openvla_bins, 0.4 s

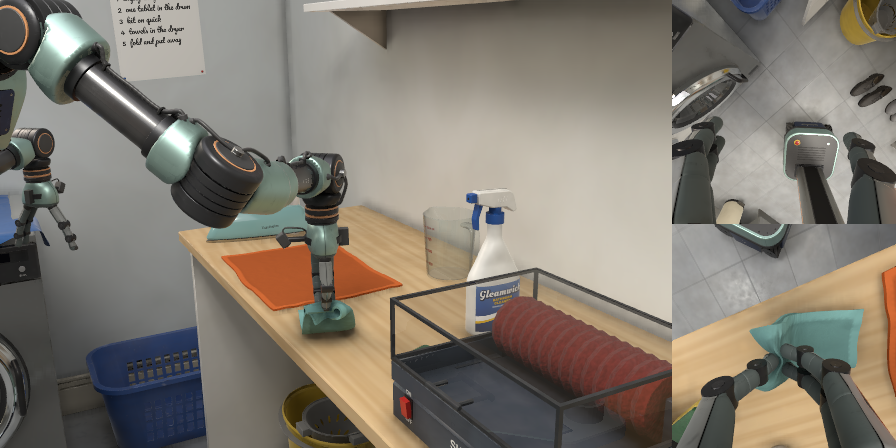R -20 136 1303, 3 96 27, -11 -27 96, 2, tips 0 -15 146, 12 4 147, -12 4 147. L -681 42 1684, 3 96 26, 94 6 -33, 126, tips 0 75 145, 12 -74 147, -12 -74 147. Camera 1352, -3 -96 -26

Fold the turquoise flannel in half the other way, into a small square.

125 119 150 128 128 128 0 128 128 128 128 128 128 128 128 128 128 128 128 128 128 128 255 128 128 128 128 128 128 128 128 128
